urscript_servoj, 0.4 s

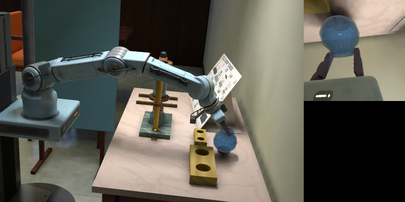R joints 21 66 22 42 -17 48 -40, 854 -148 112, 57 13 -81, -22 98 0, 54. Torso joints 417. Camera 671 -1547 702, -7 94 -35, 99 10 7
servoj([0.3675, 1.1580, 0.3878, 0.7278, -0.3027, 0.8412, -0.6982])
rq_move(62)
set_torso([0.417])

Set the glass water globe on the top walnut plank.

servoj([0.3618, 1.1287, 0.3822, 0.7270, -0.3068, 0.8730, -0.6963])
rq_move(94)
